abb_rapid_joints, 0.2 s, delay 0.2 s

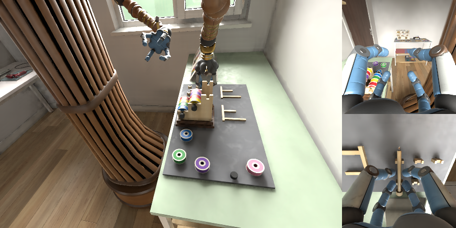R joints -9 70 -125 73 78 -52 -39, 512 184 42, 0 0 -100, -67 75 0, 32, tips 0 -26 179, 25 0 179, 0 25 179, -25 0 179. L joints -66 -60 31 120 134 -60 18, 244 106 308, -5 -100 0, -71 4 70, 80, tips 0 50 179, 50 0 178, 0 -50 179, -50 0 179. Torso joints 543. Base. Camera 470 -690 602, -17 73 -66, 99 13 -11
T_ROB_R: MoveAbsJ [-9.3,70.1,-124.7,72.7,77.9,-52.2,-39.4], vmax, fine, tool0;
T_ROB_R: g_MoveTo 31.7;
T_ROB_R: Set_thumb [0.0,-26.0,178.7];
T_ROB_R: Set_index [25.1,0.3,178.7];
T_ROB_R: Set_middle [-0.1,25.3,178.6];
T_ROB_R: Set_ring [-25.4,0.1,178.6];
T_ROB_L: MoveAbsJ [-65.8,-59.7,31.4,119.6,133.8,-59.5,17.6], vmax, fine, tool0;
T_ROB_L: g_MoveTo 79.6;
T_ROB_L: Set_thumb [0.0,49.7,178.5];
T_ROB_L: Set_index [50.1,0.5,178.2];
T_ROB_L: Set_middle [0.2,-49.5,178.7];
T_ROB_L: Set_ring [-49.8,0.0,178.6];
Set_torso [542.8];
Set_base [0.0,0.0,0.0];

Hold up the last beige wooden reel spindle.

T_ROB_R: MoveAbsJ [-9.8,69.4,-125.0,71.5,77.7,-51.4,-39.6], vmax, fine, tool0;
T_ROB_R: g_MoveTo 32.1;
T_ROB_R: Set_thumb [0.0,-26.1,178.8];
T_ROB_R: Set_index [25.5,0.3,178.8];
T_ROB_R: Set_middle [-0.1,26.3,178.9];
T_ROB_R: Set_ring [-25.8,0.1,178.8];
T_ROB_L: MoveAbsJ [-65.8,-59.7,31.4,119.6,133.8,-59.5,17.7], vmax, fine, tool0;
T_ROB_L: g_MoveTo 79.9;
T_ROB_L: Set_index [50.2,0.5,178.2];
T_ROB_L: Set_middle [0.2,-50.4,178.7];
Set_base [0.0,-0.2,0.0];
